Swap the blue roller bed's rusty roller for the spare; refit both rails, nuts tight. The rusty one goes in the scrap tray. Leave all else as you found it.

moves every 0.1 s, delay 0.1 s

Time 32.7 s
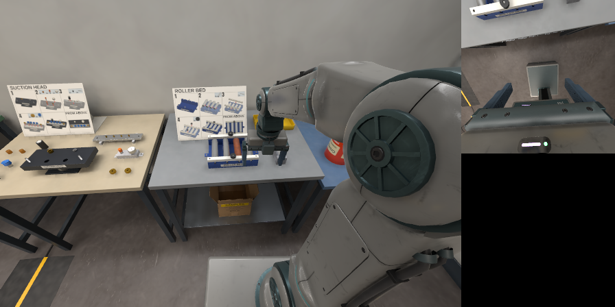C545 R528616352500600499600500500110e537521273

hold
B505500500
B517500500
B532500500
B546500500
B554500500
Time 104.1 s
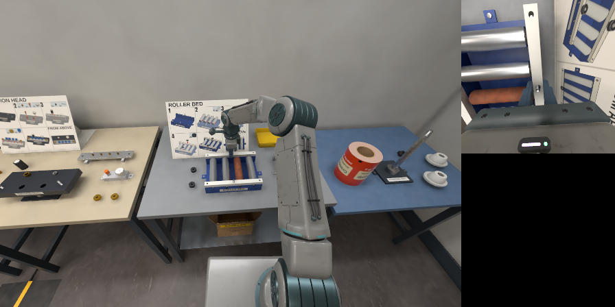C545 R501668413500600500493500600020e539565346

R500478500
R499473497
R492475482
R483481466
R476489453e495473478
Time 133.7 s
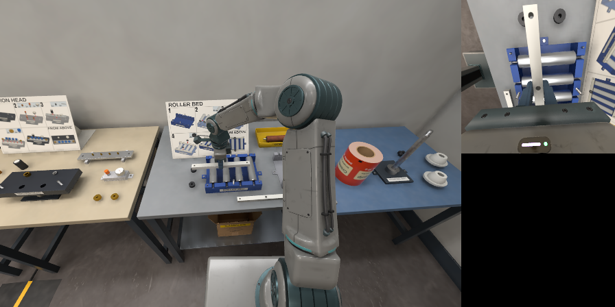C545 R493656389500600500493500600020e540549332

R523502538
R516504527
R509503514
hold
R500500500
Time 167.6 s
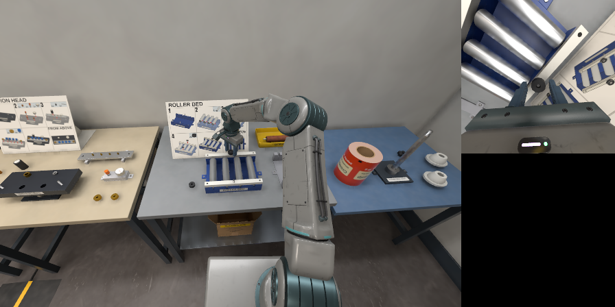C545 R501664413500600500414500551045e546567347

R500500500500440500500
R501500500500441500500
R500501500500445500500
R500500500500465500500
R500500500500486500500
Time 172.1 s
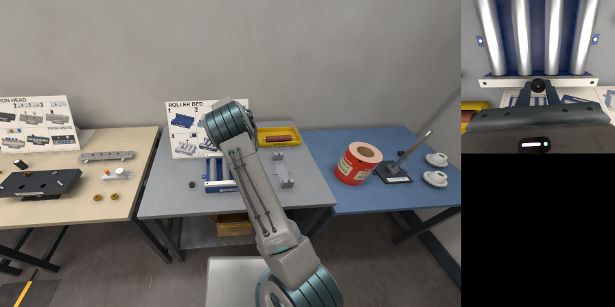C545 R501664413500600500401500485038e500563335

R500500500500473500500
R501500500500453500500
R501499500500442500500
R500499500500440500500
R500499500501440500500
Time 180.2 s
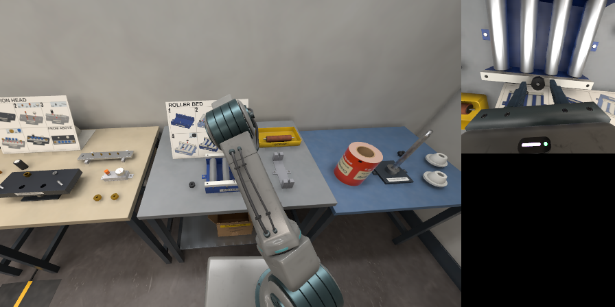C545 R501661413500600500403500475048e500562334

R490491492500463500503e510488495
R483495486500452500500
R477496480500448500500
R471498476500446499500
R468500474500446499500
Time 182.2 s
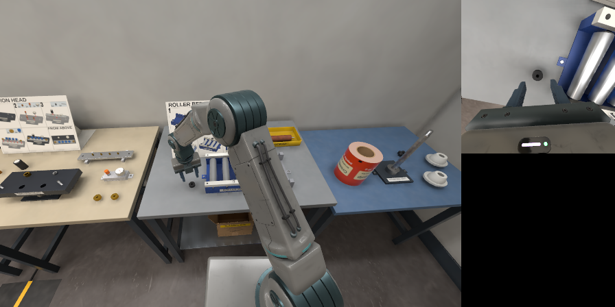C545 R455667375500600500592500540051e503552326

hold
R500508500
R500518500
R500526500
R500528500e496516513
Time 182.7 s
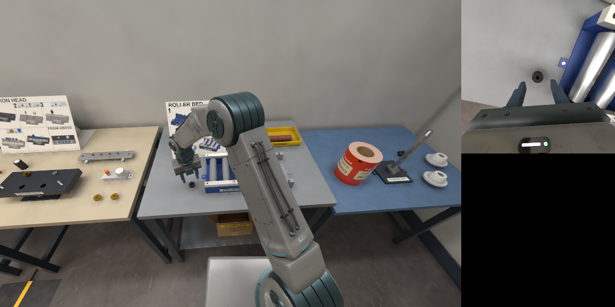C545 R455672375500600500592500539051e501555329

R500523500e497513511
R500515500e497509506
R500507500e498504502
R500504500e499503501
Re500501501
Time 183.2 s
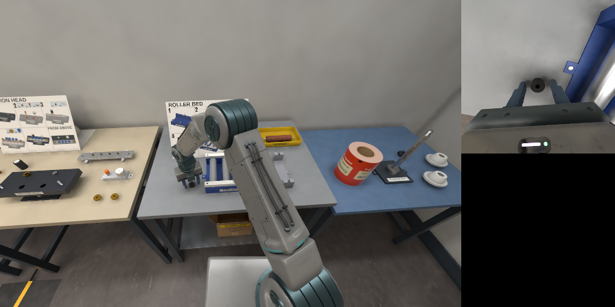C545 R455681375500600500592500539051e500559332

hold
hold
R500500500500499500460
R500500500500499500460
R500499500500500500460
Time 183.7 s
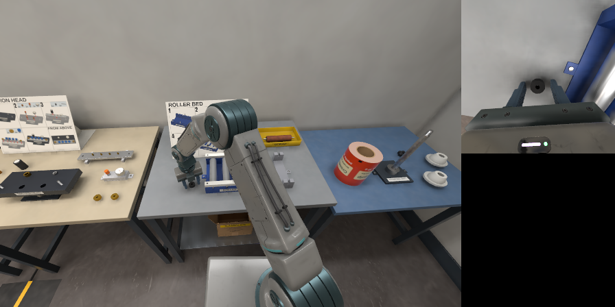C545 R455681375500600500592500540045e500559332

R500499500500500500490
R500500500500500500490
R500500500500500500490
hold
hold
hold
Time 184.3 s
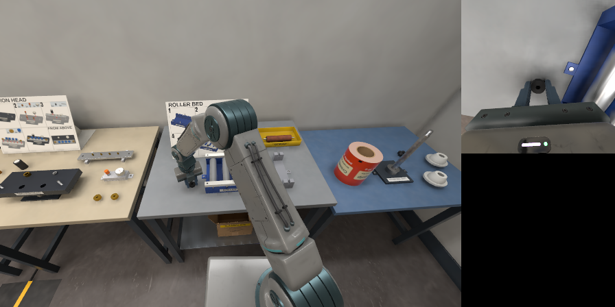C545 R455681375500600500592500540029e500559332

hold
R501494499
R501487499
R500475500
R501465500499497500500
R503458500500483500500
R506457499500466500500
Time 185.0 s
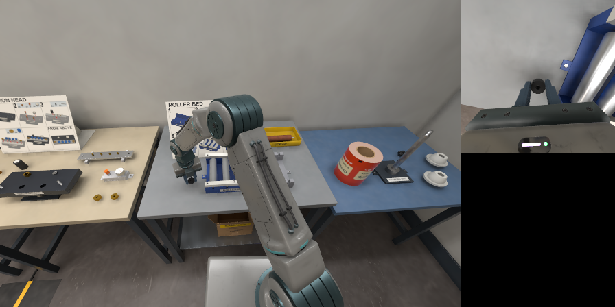C545 R456669375500600500590500544029e505552328

R513462498500455500500
R521471498500450499500
R529483497500448499500
R534493496500447499500
R536498495500447500500
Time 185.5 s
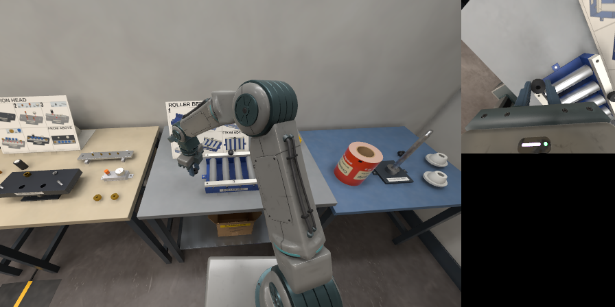C545 R466654374500600500526500597029e522544326

R537500495500448500500
R538500495500448499500
R538501496500447499500
R537500496500447499500
R538500495500448499500
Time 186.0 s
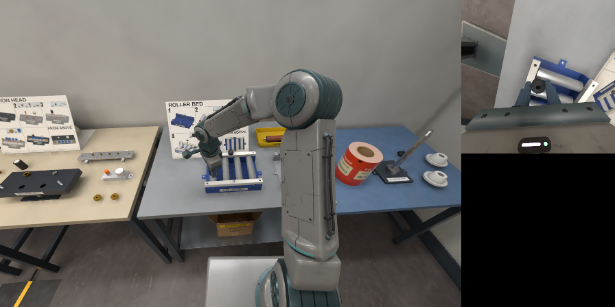C545 R483654371500600500443500582029e536542325

R537501495500449499500
R535502496500451500500
R529503497499459500500e533505499
R521504497499471500500e524506501
R510503499500485499500e512504501
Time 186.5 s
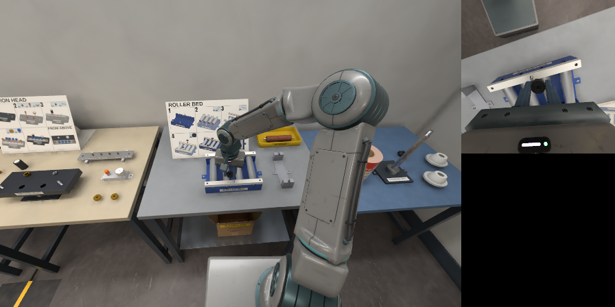C545 R501655369500600500400500508029e554542323

R503502499e504501500
R500500500500499500500
hold
hold
R500505500
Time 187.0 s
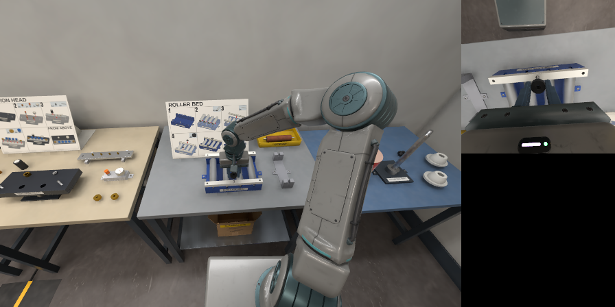C545 R504656369500600500400500494029e558543323

R501509500
R501510500
R500508500
R500508500
R500508500
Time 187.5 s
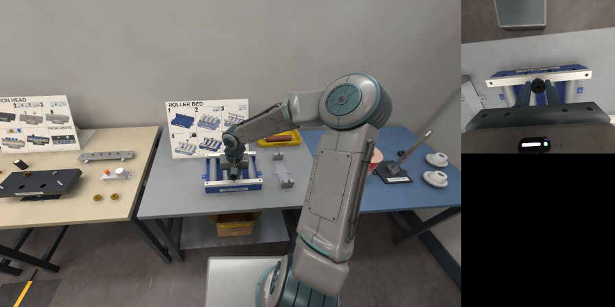C545 R504660369500600500400500494029e558545326

R500507500
R500506500
R500506500
R500505500
R500503500
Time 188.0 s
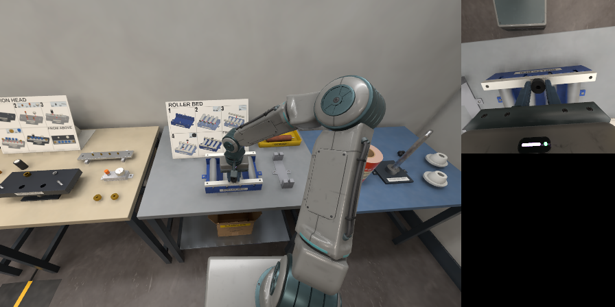C545 R504663369500600500400500495029e557547328

hold
hold
R500501500500524500500
R500501500500548500500
R500501500500558500500
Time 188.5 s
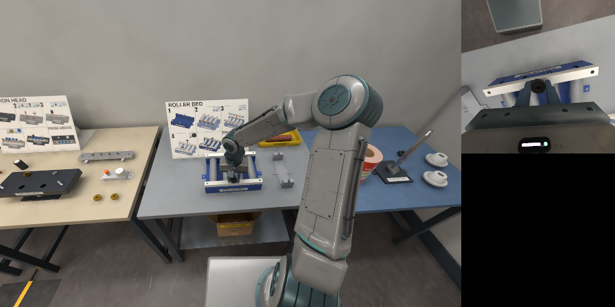C545 R504664369500600500404500528029e553545327

R500501500500558501500
R500501500500559501500
R500501500500559500500
R500501500500559500500
R500501500500559501500
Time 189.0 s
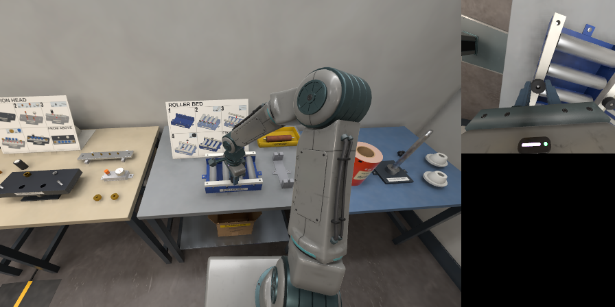C545 R504664369500600500478500598029e542540323

R500501500500559500500
R500501500500558500500
R501501500500558500500
R501501500500559500500
R500501500500559501500
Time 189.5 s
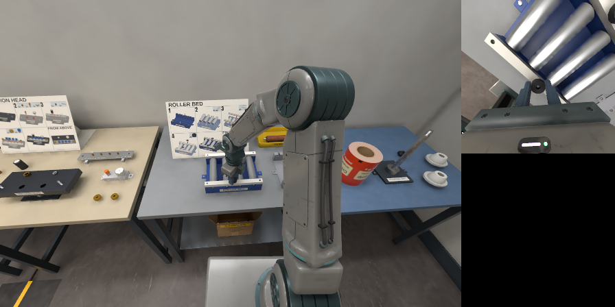C545 R504664369500600500575500566029e532537319

R500501499500559501500
R500501499500559501500
R500501499500559501500
R500501499500558501500
R500501499500558501500
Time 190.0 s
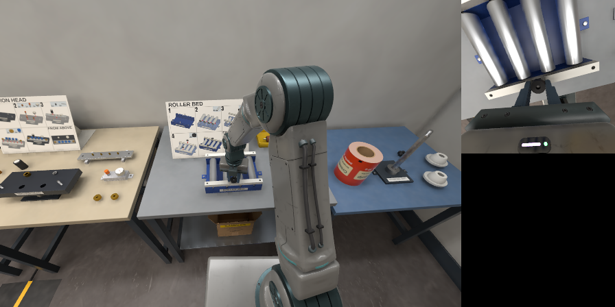C545 R505664369500600500597500475029e524537316

R500501499500559501500
R500501499500559501500
R500501499500558501500
R500501499500558501500
R500501499500559501500
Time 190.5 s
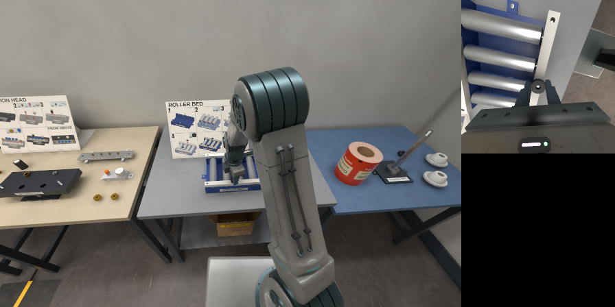C545 R505664369501600500515500401029e513537313

R500501499500555501500
R500501499500535501500
R500501500500513500500
R500501500500502500500
hold
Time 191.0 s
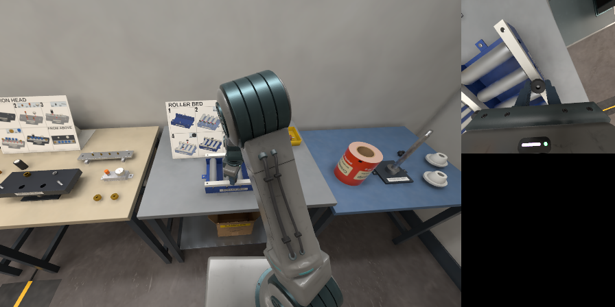C545 R505664369500600500462500407029e509538311

R500501500500499500515
R500501500500498500500
R500501500500493500500
R500500500500474500500
R500500500500453500500
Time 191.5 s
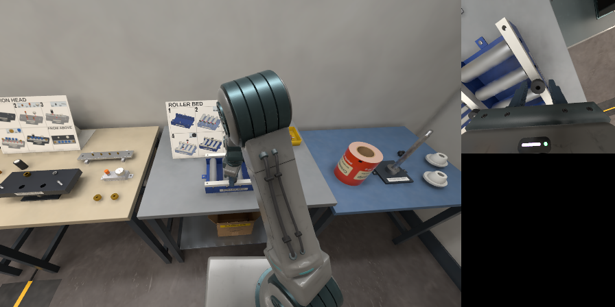C545 R505664369500600500478500402044e510538312

R501500500500443500500
R500499500500442500500
R500499500501442500500
R500499500501442500500
R500500500500442500500
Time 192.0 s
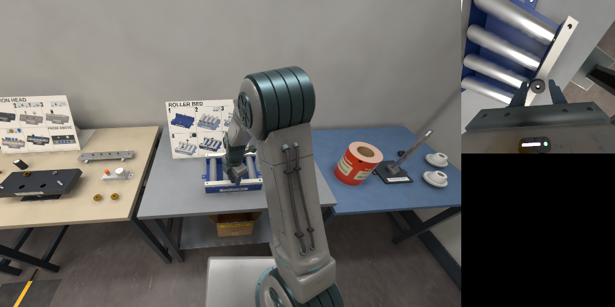C545 R505664369500600500574500432044e519537315

R500500500500442499500e520500507
R500500500500441499500
R501500500500441500500
R500500500500442500500
R500500500500442500500
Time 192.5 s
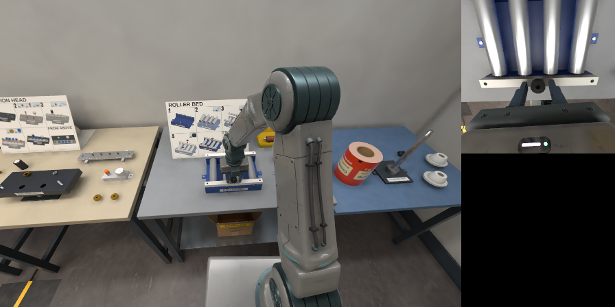C545 R505664369500600500595500532044e529537318

R500500500500442499500
R500500500500442499500
R500500500500442500500
R500500500500442500500
R500500500500442500500
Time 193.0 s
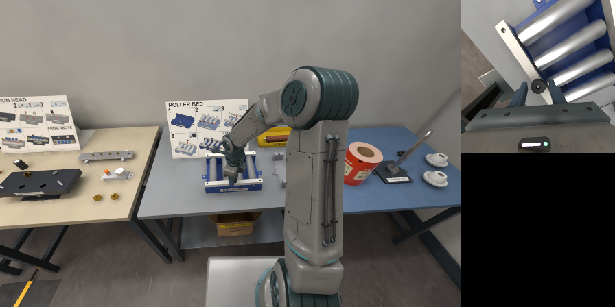C545 R505664369500600500528500596044e536538320

R500500500500442500500
R500500500500442500500
R500500500501442500500
R500500500501442499500
R500500500500442499500
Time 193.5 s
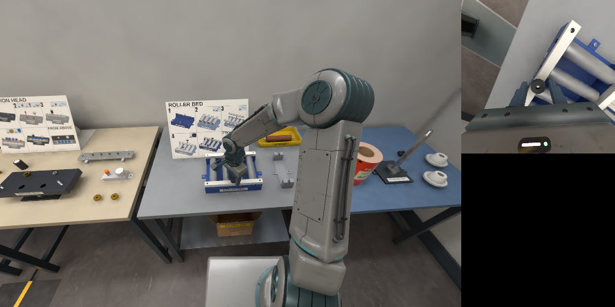C545 R504664369500600500429500571044e546542324

R500500500500442500500
R501500500500446500500
R501500499500465500500
hold
R499500500500498500500
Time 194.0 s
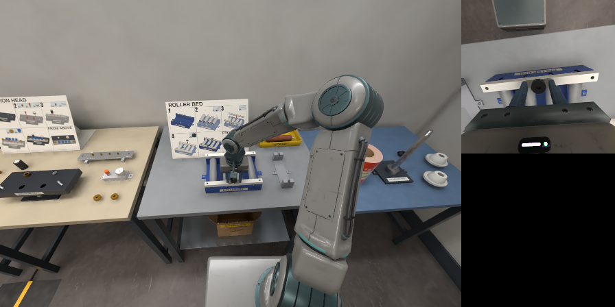C545 R504664369500600500400500495044e556546328

hold
R500500500500501500460
R501500500500502500460
R500500500500507500472
R500500500500526500500
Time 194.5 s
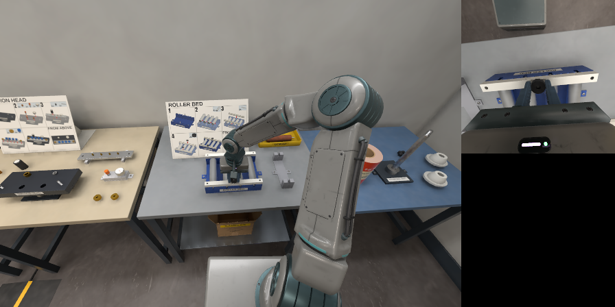C545 R504664369500600500400500496028e556546328

R500500500500546500500
R500500500500556500500
R500500500500558501500
R500500500500559501500
R500500500500559500500
